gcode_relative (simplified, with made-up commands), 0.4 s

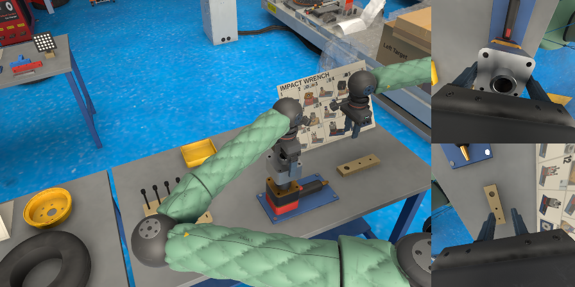R 612 -195 171, 0 0 -100, 98 -19 0, 34. L 600 134 217, 1 -1 -100, -98 19 -1, 92. Camera 3 675 1035, 66 -33 -67, -52 -85 -9

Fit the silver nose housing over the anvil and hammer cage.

T2 G91 G1 X0.4 Y0.4 Z-19.6 A0.0 B0.0 C0.0 S80.0
